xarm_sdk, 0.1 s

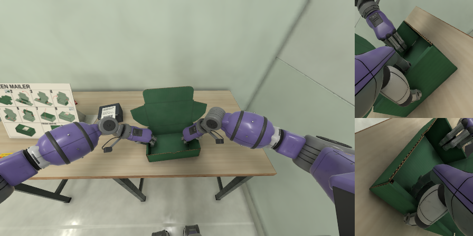R 416 -139 38, 30 -25 -92, 5 97 -25, 31, tips 15 25 124, 24 72 125, 6 70 125, -10 40 66. L 421 88 43, 22 -15 -96, 12 98 -13, 5, tips 15 -35 123, 23 -56 124, 6 -55 124, -10 -44 55. Base. Camera 85 -11 572, 68 -9 -73, -14 -99 0
right.set_servo_cartesian([416.3, -139.2, 37.9, -165.1, 17.5, -178.3])
right.set_gripper_position(278)
right.move_thumb(15.3, 24.6, 124.2)
right.move_index(23.6, 71.8, 125.0)
right.move_middle(6.4, 70.2, 125.0)
right.move_ring(-10.0, 40.3, 65.9)
left.set_servo_cartesian([420.8, 87.9, 42.7, -172.6, 13.4, 174.7])
left.set_gripper_position(44)
left.move_thumb(14.6, -35.5, 123.1)
left.move_index(23.1, -56.1, 124.2)
left.move_middle(5.5, -54.8, 123.7)
left.move_ring(-10.1, -43.8, 55.1)
base.move(0.0, 0.0, 0.0)

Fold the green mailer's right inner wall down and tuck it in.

right.set_servo_cartesian([418.5, -141.2, 35.2, -162.1, 19.1, -177.9])
right.set_gripper_position(107)
right.move_thumb(15.3, 30.6, 123.2)
right.move_index(23.6, 67.8, 125.0)
right.move_middle(6.1, 66.8, 123.7)
right.move_ring(-10.0, 40.3, 63.3)
left.set_servo_cartesian([419.1, 88.4, 31.4, -172.5, 12.1, 174.8])
left.set_gripper_position(0)
left.move_thumb(16.5, -52.1, 117.5)
left.move_index(22.1, -52.1, 122.3)
left.move_middle(5.9, -49.4, 120.9)
left.move_ring(-10.0, -42.9, 56.2)
